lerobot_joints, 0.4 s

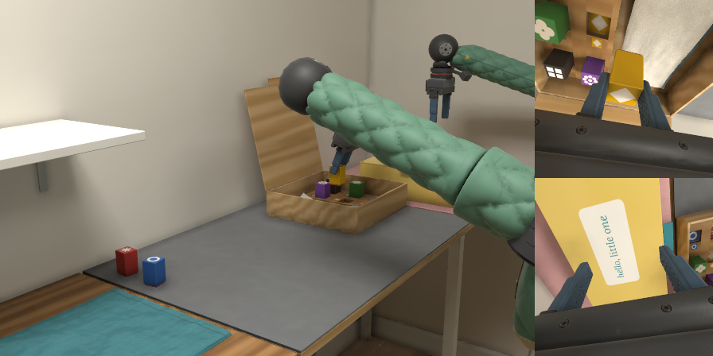R joints 126 80 -101 109 -77 110 -149, 606 -569 263, 0 0 -100, 0 100 0, 84. L joints 113 2 -106 87 -88 74 -94, 784 -257 135, 37 0 -93, -2 100 0, 35. Torso joints 460. Base. Camera -120 1277 564, 59 -77 -25, -80 -60 -1
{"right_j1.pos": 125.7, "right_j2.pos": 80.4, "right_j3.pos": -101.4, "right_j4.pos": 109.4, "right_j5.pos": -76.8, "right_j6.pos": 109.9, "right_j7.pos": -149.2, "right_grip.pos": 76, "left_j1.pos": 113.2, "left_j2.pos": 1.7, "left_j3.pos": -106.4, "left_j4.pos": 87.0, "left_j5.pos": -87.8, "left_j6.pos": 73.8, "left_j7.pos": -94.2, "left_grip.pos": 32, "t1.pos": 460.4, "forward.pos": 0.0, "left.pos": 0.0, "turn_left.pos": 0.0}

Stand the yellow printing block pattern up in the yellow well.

{"right_j1.pos": 125.7, "right_j2.pos": 80.4, "right_j3.pos": -101.4, "right_j4.pos": 109.4, "right_j5.pos": -76.7, "right_j6.pos": 109.9, "right_j7.pos": -149.2, "right_grip.pos": 76, "left_j1.pos": 111.6, "left_j2.pos": -3.0, "left_j3.pos": -106.4, "left_j4.pos": 82.5, "left_j5.pos": -88.6, "left_j6.pos": 73.5, "left_j7.pos": -94.1, "left_grip.pos": 25, "t1.pos": 460.4, "forward.pos": 0.0, "left.pos": 0.0, "turn_left.pos": 0.0}
